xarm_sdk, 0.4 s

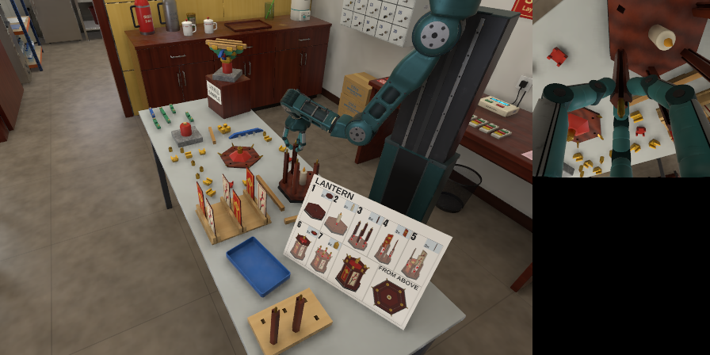R 120 -395 174, 1 0 -100, 96 28 0, 15, tips 0 -16 151, 14 8 152, -13 8 152. Base. Camera 963 339 896, -53 -57 -62, -74 67 2
arm.set_servo_cartesian([120.1, -394.9, 174.2, 179.7, 0.2, 106.4])
arm.set_gripper_position(86)
arm.move_thumb(0.0, -16.1, 151.2)
arm.move_index(13.7, 7.9, 151.6)
arm.move_middle(-13.5, 7.8, 151.9)
base.move(0.0, 0.0, 0.0)

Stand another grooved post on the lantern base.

arm.set_servo_cartesian([120.0, -394.7, 198.6, 179.7, 0.2, 106.4])
arm.set_gripper_position(131)
arm.move_thumb(0.0, -21.5, 151.0)
arm.move_index(18.0, 10.7, 151.4)
arm.move_middle(-18.4, 10.6, 151.7)
base.move(0.3, 0.0, 0.0)
